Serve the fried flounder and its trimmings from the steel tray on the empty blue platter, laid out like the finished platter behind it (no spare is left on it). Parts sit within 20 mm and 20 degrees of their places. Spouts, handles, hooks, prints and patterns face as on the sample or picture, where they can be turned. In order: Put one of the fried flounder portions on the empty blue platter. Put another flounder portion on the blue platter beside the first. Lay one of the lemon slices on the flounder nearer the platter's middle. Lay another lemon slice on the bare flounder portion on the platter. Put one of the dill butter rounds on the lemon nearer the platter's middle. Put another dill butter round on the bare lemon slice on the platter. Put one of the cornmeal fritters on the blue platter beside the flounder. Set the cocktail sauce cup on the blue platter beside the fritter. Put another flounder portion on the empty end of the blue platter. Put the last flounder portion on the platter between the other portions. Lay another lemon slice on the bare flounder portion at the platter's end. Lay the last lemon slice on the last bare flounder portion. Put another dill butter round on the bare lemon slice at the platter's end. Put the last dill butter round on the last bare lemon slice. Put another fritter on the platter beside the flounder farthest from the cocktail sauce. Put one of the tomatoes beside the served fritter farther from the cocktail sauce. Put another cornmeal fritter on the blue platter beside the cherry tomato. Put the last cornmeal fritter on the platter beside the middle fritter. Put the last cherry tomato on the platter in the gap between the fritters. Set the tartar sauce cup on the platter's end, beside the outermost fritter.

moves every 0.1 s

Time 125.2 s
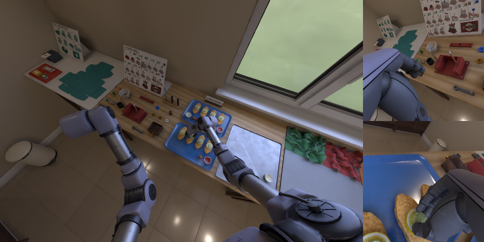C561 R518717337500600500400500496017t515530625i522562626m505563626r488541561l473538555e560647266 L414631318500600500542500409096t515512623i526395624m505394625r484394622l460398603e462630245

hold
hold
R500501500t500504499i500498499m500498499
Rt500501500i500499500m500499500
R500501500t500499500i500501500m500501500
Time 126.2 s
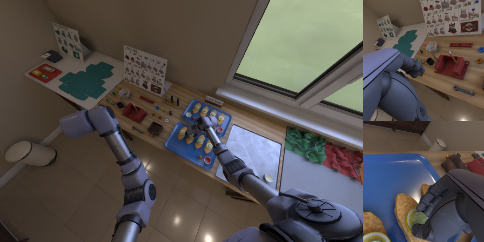C561 R518717337500600500400500496022t515527625i522564626m505565626r488541561l473538555e560647266 L414631318500600500542500409096t515512623i526395624m505394625r484394622l460398603e462630245

R501492499t500492500i501509500m500508500r500499503l500499503
R504486497t500491500i501511500m500509500r500499504
R516483488500499500500t500494499r500499503l500499502
R527484478r500500502l500500501
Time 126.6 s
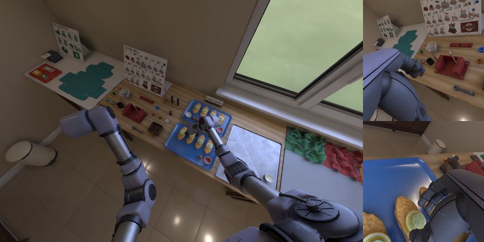C561 R521712335500600500400500496043t515518625i523576626m505575626r489540565l473537558e564649263 L414631318500600500542500409096t515512623i526395624m505394625r484394622l460398603e462630245

R537490470500498500500i500501500l500500501
R541495467500497500500r500500501
R542499466499497500500
R541500467499498500500
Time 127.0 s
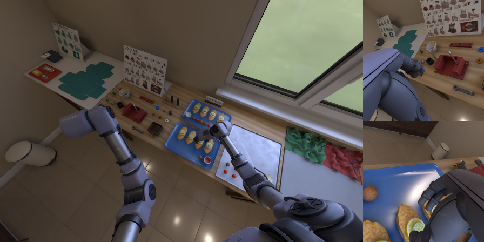C561 R538709321500600500400500492045t514517624i523577626m505576626r489540566l473537559e584650250 L414631318500600500542500409096t515512623i526395624m505394625r484394622l460398603e462630245

R542500466499498500500
R542501466500497500500
R542502466500497501500
R541502467499497501500
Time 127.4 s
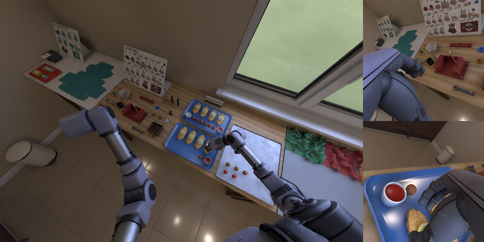C561 R553709308500600501401500489045t514517624i523577626m505576626r489540566l473537559e608641239 L414631318500600500542500409096t515512623i526395624m505394625r484394622l460398603e462630245

R541504468499497500500
R542506467
R539509469500498500500
R535510472500498500500
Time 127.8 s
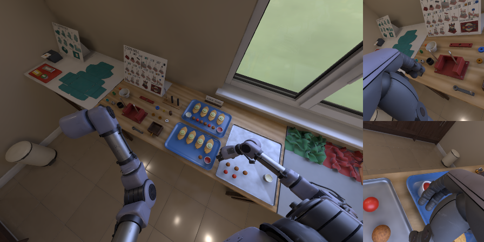C561 R573712293500600500401500485045t514517624i523577626m505576626r489540566l473537559e627626234 L414631318500600500542500409096t515512623i526395624m505394625r484394622l460398603e462630245

R526509479500498500500
R517506487
R508503494
hold
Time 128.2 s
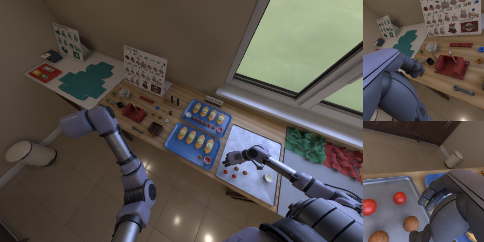C561 R581714286500600501401500483045t515517624i523577626m505576626r489540566l473537559e632619233 L414631318500600500542500409096t515512623i526395624m505394625r484394622l460398603e462630245

hold
hold
R499504500t500503500i500495499m500495499
R499509499t500505500i499494499m500494499
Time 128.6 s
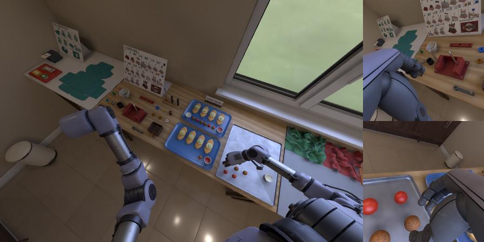C561 R581715286500600500401500483043t515517624i523576626m505575626r489540566l473537559e632620233 L414631318500600500542500409096t515512623i526395624m505394625r484394622l460398603e462630245

R499513499m500494500
R499514500t500504500i500496500m500495500
R500513500t500503500i500497500m500495500
R500511500t500503501i500497501m500495500
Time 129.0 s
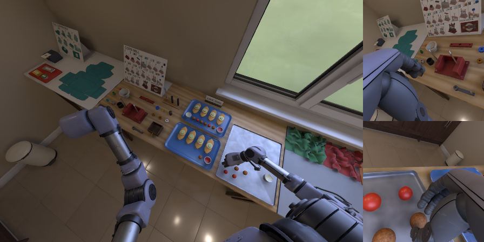C561 R581721286500600500401500483030t515523624i522569625m505567625r489540566l473537559e627626231 L414631318500600500542500409096t515512623i526395624m505394625r484394622l460398603e462630245

R500507500t500504500i500496500m500495500
R500503500t500504500i500496500m500495500
R500501500t500501500i499495500m500499500
Ri500496500
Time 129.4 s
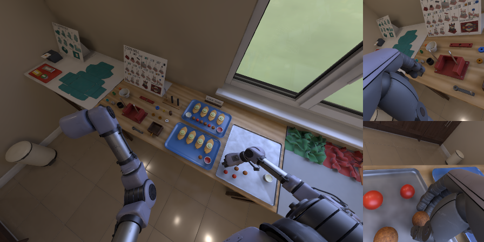C561 R581723286500600500401500483025t515525625i522564625m505564626r489540566l473537559e625628231 L414631318500600500542500409096t515512623i526395624m505394625r484394622l460398603e462630245

Ri500495500
Ri499495500
Rt501506499i500499499m500497499
Rt501507499i500499499r500500497l500500498
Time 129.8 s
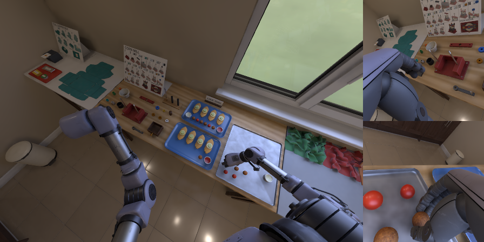C561 R581723286500600500401500483023t515525625i522562625m505564625r489540566l473537559e625628231 L414631318500600500542500409096t515512623i526395624m505394625r484394622l460398603e462630245

R500499500t501508498i500499499m500497499
R500492501t500506499i500497500r500500497l500500497
R497483502m500497499r500501498
R486475506r500501498l500501498
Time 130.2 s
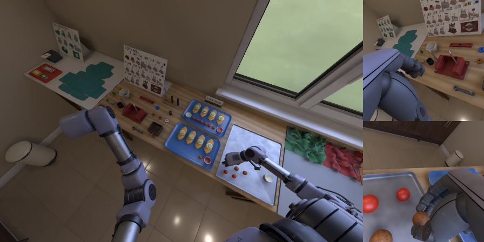C561 R580718286500600500401500483022t515526624i522562626m505564625r489541562l473537556e628625231 L414631318500600500542500409096t515512623i526395624m505394625r484394622l460398603e462630245

R472472510
R459479515
R452490518
R447497520
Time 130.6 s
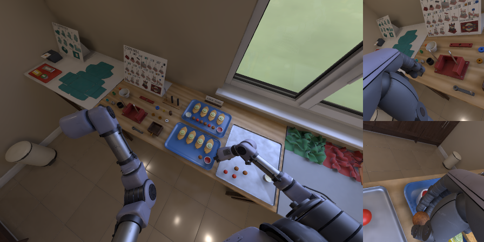C561 R562710293500600500401500483021t515526625i522562626m505563625r488541561l473538555e621632232 L414631318500600500542500409096t515512623i526395624m505394625r484394622l460398603e462630245

R446499521
R446499520
R447500520
R447500520
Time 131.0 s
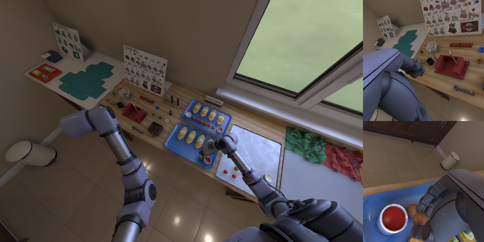C561 R542710301500600500401500483021t515527624i522562626m505563625r488541561l473538555e593649234 L414631318500600500542500409096t515512623i526395624m505394625r484394622l460398603e462630245

R447500520
R447499520
R447499520
R448500520500500500500
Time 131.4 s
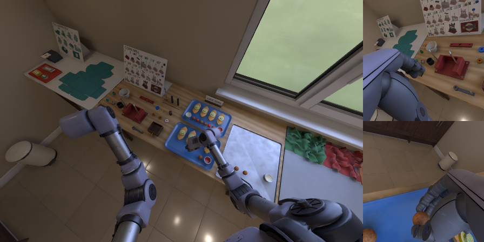C561 R516710311500600500401500483021t515527624i522562626m505563625r488541561l473538555e566654241 L414631318500600500542500409096t515512623i526395624m505394625r484394622l460398603e462630245

R449502519
R452508519
R455514517
R470519511
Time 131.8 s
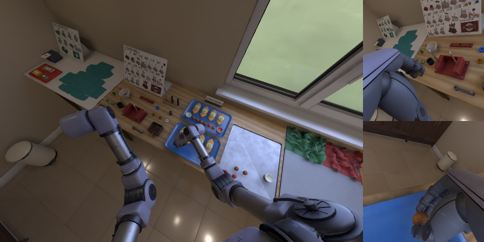C561 R496715318500600499401500483021t515527624i522562626m505563625r488541561l473538555e546651251 L414631318500600500542500409096t515512623i526395624m505394625r484394622l460398603e462630245

R483521506
R495519502
R499514500
R501507500
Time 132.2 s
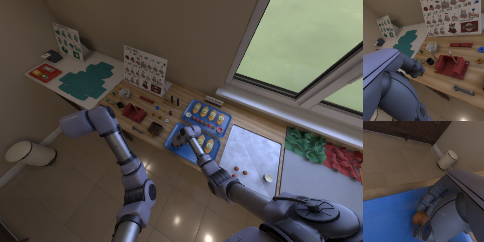C561 R493722319500600500401500483021t515527624i522562626m505563625r488541561l473538555e542649255 L414631318500600500542500409096t515512623i526395624m505394625r484394622l460398603e462630245

hold
hold
hold
R500501500t500504499i500498499
R500502500t500501500i500499500m500499500
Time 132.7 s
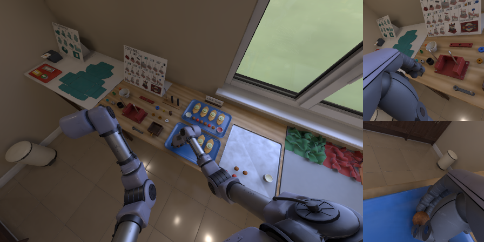C561 R493722319500600500401500483021t515527624i522562626m505563625r488541561l473538555e542649255 L414631318500600500542500409096t515512623i526395624m505394625r484394622l460398603e462630245

Rt500499500i500501500m500501500
hold
Rt500499500i500501500m500501500
Rt500499500i500502500m500501500
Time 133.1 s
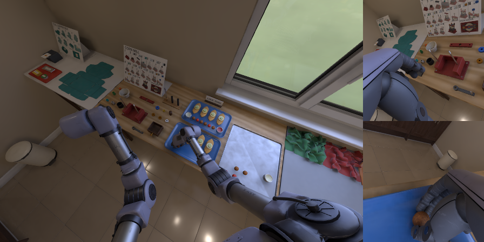C561 R493722319500600500401500483024t514525625i522563626m505564625r488541561l473538555e542649255 L414631318500600500542500409096t515512623i526395624m505394625r484394622l460398603e462630245

Rt500497500i500503500m500503500
R500499500t500494500i501508500m500507500r500500501l500500501
R500492500t501492500i501511500m500510500r500499503l500499503
R503484498500499500500i501510500r500499504l500499503
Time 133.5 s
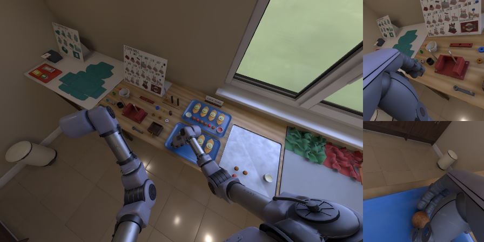C561 R493722319500600500401500483033t514521625i522568626m505569625r489541562l473538556e542649255 L414631318500600500542500409096t515512623i526395624m505394625r484394622l460398603e462630245

R514477493500497500500t500498500l500500503
R526476486500495500500i500502500r500500502l500500502
R538483479500492500500t500501500
R545491475500489500500
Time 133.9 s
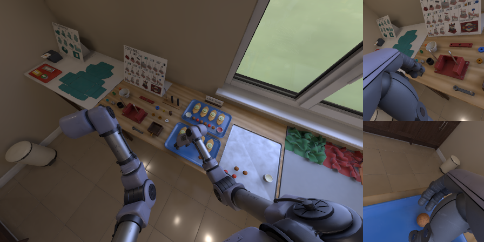C561 R501712315500600501402500478043t515517625i523576626m505575625r489540565l473538559e550652247 L414631318500600500542500409096t515512623i526395624m505394625r484394622l460398603e462630245

R549497473499488500500
R548500474499489500500
R550500473499489500500
R548500474499489500500
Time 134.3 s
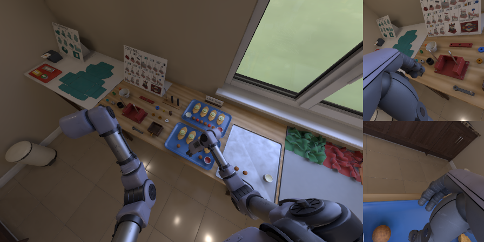C561 R524711302500600500408500460043t515518625i523576626m505575625r489540566l473538560e569654239 L414631318500600500542500409096t515512623i526395624m505394625r484394622l460398603e462630245

R547501474499489500500
R549501473500489500500
R550501473500489500500
R549501474499489500500
